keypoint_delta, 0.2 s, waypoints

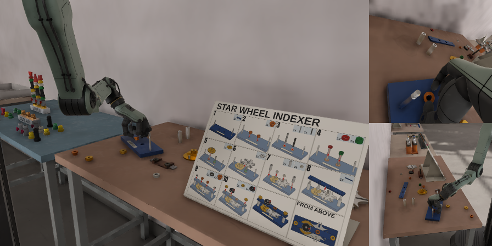R -218 417 1240, 0 100 0, 96 0 -27, 16, tips 22 31 129, 23 81 130, 8 52 89, -14 48 79. Base. Camera 442, 0 27 96, 100 1 0

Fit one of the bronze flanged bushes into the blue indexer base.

R500495498496500501505500499t500500500i500501500m500500500r500500500
